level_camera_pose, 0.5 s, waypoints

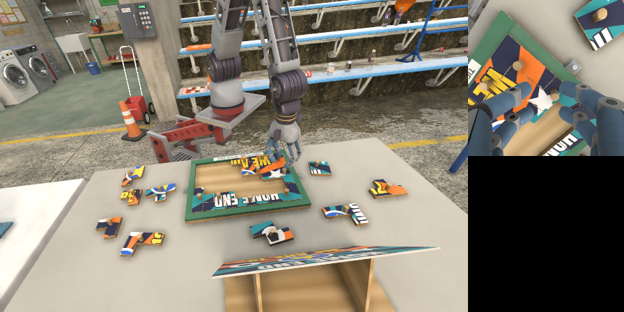R 129 457 566, 1 100 2, 75 1 -67, 34, tips 19 -25 147, 18 25 146, -18 25 146, -18 -25 147. Base. Camera 1335, -5 61 79, 100 8 0
R532614392501600502575501433034t500500500i500500500m500500500r500500500 B500500500

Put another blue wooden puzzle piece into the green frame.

R559616394501600501570500429034m500501500
